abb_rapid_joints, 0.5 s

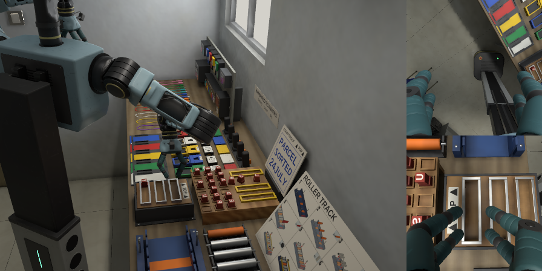R joints 29 55 -67 112 -122 101 110, 266 -277 76, -38 -26 -89, -58 82 0, 30, tips 19 -23 131, 19 23 131, -19 23 131, -19 -23 131. L joints 138 61 -109 123 -58 98 -29, 352 213 464, 0 0 -100, 0 -100 0, 112, tips 19 66 131, 19 -66 131, -19 -66 131, -19 66 131. Torso joints 889. Base. Camera -768 -871 911, 79 36 -49, 42 -91 2
T_ROB_R: MoveAbsJ [28.9,55.2,-67.2,112.1,-122.2,100.9,109.8], vmax, fine, tool0;
T_ROB_R: g_MoveTo 30.0;
T_ROB_R: Set_thumb [18.6,-23.1,130.9];
T_ROB_R: Set_index [18.6,23.1,130.9];
T_ROB_R: Set_middle [-18.6,23.3,131.3];
T_ROB_R: Set_ring [-18.6,-23.4,131.2];
T_ROB_L: MoveAbsJ [138.4,60.7,-109.2,123.0,-58.0,97.7,-29.4], vmax, fine, tool0;
T_ROB_L: g_MoveTo 111.7;
T_ROB_L: Set_thumb [18.6,66.1,131.0];
T_ROB_L: Set_index [18.6,-66.1,131.0];
T_ROB_L: Set_middle [-18.6,-66.1,131.0];
T_ROB_L: Set_ring [-18.6,66.1,131.0];
Set_torso [889.4];
Set_base [0.0,0.0,0.0];

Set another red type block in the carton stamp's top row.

T_ROB_R: MoveAbsJ [33.1,61.6,-63.5,95.3,-119.1,95.0,87.9], vmax, fine, tool0;
T_ROB_R: Set_thumb [18.6,-23.4,130.9];
T_ROB_R: Set_index [18.6,23.2,130.9];
T_ROB_R: Set_middle [-18.6,23.2,131.3];
T_ROB_R: Set_ring [-18.6,-23.3,131.3];
